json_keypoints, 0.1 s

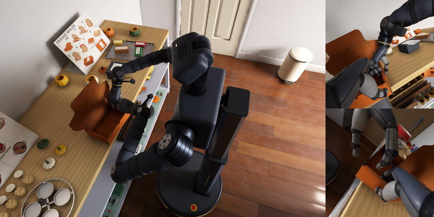R 532 -121 898, 0 0 -100, 4 100 0, 3, tips 16 40 122, 22 58 125, 3 57 124, -13 56 121, -27 55 109. L 450 -98 956, 33 -36 -88, -91 13 -39, 55, tips 15 -12 124, 21 -82 125, 4 -82 126, -12 -82 121, -28 -84 109. Base. Camera -7 539 1951, 20 -55 -81, -95 -30 -3
{"right": {"points": [532.0, -121.4, 1018.3, 531.7, -132.6, 898.2, 532.6, -109.5, 898.3], "thumb": [15.6, 39.7, 122.2], "index": [22.0, 58.4, 125.0], "middle": [3.3, 57.2, 123.8], "ring": [-12.7, 55.9, 120.8], "little": [-27.3, 55.2, 109.0]}, "left": {"points": [411.3, -54.7, 1061.0, 416.1, -92.7, 941.2, 484.6, -102.4, 970.6], "thumb": [15.3, -11.8, 124.0], "index": [21.0, -81.9, 125.4], "middle": [4.3, -81.9, 125.5], "ring": [-12.4, -82.5, 121.3], "little": [-27.6, -84.4, 109.1]}, "base": [0.0, 0.0, 0.000]}

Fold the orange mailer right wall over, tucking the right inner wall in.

{"right": {"points": [531.9, -121.3, 1014.1, 531.9, -131.3, 894.1, 532.7, -111.0, 894.1], "thumb": [20.1, 71.1, 105.0], "index": [19.9, 35.5, 113.8], "middle": [4.2, 48.7, 119.9], "ring": [-12.1, 52.3, 119.3], "little": [-26.8, 55.2, 108.7]}, "left": {"points": [411.3, -54.7, 1060.9, 416.0, -92.7, 941.1, 484.7, -102.4, 970.6], "thumb": [15.4, -11.6, 124.0], "index": [20.9, -81.6, 125.6], "middle": [4.3, -82.0, 125.5]}, "base": [0.1, 0.0, 0.000]}
